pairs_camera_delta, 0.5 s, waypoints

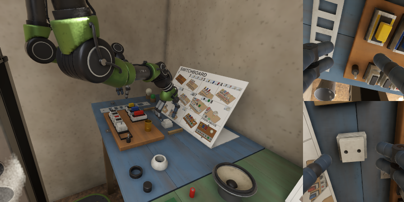R 78 76 778, -4 93 36, -90 13 -42, 56, tips 0 -37 145, 12 36 146, -12 36 146. L -161 -41 889, -3 93 36, 61 30 -73, 51, tips 0 35 145, 12 -33 147, -12 -33 147. Base. Camera 1226, 3 -93 -36

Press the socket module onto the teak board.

R: position x=+0 y=+31 z=+11 grip=+1 thumb thumb_x=+0 thumb_y=+0 thumb_z=+0 index index_x=+0 index_y=+0 index_z=+0 middle middle_x=+0 middle_y=+0 middle_z=+0 | L: position x=+0 y=+0 z=+0 grip=+1 thumb thumb_x=+0 thumb_y=+0 thumb_z=+0 index index_x=+0 index_y=+1 index_z=+0 middle middle_x=+0 middle_y=+1 middle_z=+0 | base forward=+0 left=+0 turn_left=+0.0
